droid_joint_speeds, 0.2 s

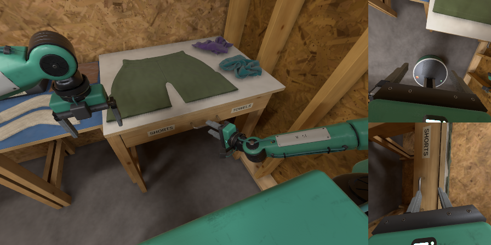R joints 56 76 -102 128 -43 -40 16, 512 -290 103, 89 33 -31, 25 21 94, 44. L joints 95 34 -83 115 98 -97 81, 491 99 292, 0 0 -100, 0 -100 0, 110. Torso joints 571. Base. Head -20 49. Camera 128 -28 651, 62 -23 -75, -34 -94 0

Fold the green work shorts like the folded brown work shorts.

[0.11, -0.05, -0.20, -0.03, 0.54, -0.39, 0.26, 0.60, 0.00, 0.00, 0.00, 0.00, 0.00, 0.00, 0.00, 0.00, -0.001, 0.000, 0.000, 0.00, 0.00, 0.00]
